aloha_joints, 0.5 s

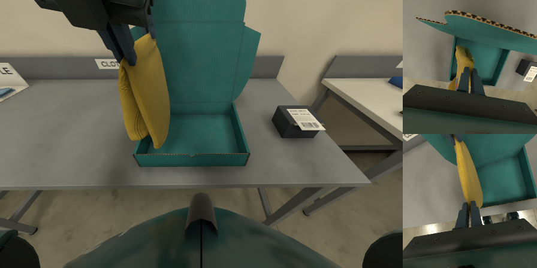R joints 144 -1 -94 87 -64 79 90, 367 126 308, 48 15 -86, 1 -99 -16, 6. L joints 122 21 -89 59 -69 107 -136, 530 128 314, 10 -10 -99, 1 -100 10, 6. Torso joints 290. Base. Head 0 45. Camera 111 0 380, 71 0 -71, 0 -100 0
[2.135, 0.358, -1.554, 1.030, -1.202, 1.872, -2.369, 0.05, 2.519, -0.019, -1.640, 1.518, -1.120, 1.376, 1.577, 0.06, 0.290, 0.000, 0.000, 0.000, -0.001, 0.787]

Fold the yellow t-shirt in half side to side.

[2.118, 0.313, -1.559, 0.978, -1.215, 1.857, -2.384, 0.05, 2.499, 0.025, -1.658, 1.560, -1.134, 1.357, 1.580, 0.05, 0.290, 0.000, 0.000, 0.000, -0.001, 0.787]
